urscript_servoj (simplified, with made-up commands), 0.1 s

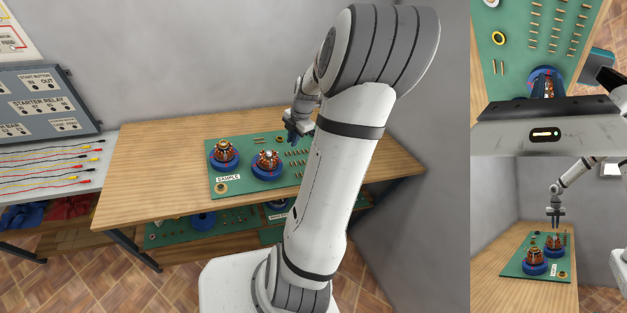R joints 21 19 111 0 50 50, 503 -174 158, 0 0 -100, -95 -31 0, 14. Torso joints 451. Base. Camera 1 137 680, 66 -11 -74, -17 -99 0
servoj([0.3744, 0.3284, 1.9309, -0.0002, 0.8783, 0.8802])
rq_move(221)
set_torso([0.451])
set_base([0.000, 0.000, 0.0000])

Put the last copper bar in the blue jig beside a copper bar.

servoj([0.4942, 0.3567, 1.9026, 0.0001, 0.8783, 0.8302])
